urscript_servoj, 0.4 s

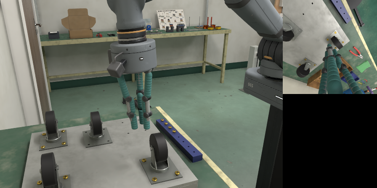R joints -42 40 41 68 -24 89 62, 603 126 932, -7 4 -100, -100 -5 6, 20. Torso joints 695. Base. Camera 754 651 1215, -26 -90 -36, -96 29 -2
servoj([-0.7283, 0.7047, 0.7089, 1.1883, -0.4195, 1.5601, 1.0737])
rq_move(216)
set_torso([0.695])
set_base([0.000, 0.000, 0.0000])

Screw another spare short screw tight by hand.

servoj([-0.7038, 0.6257, 0.5623, 1.3834, -0.3806, 1.4491, 0.3537])
set_base([0.000, 0.000, -0.0004])
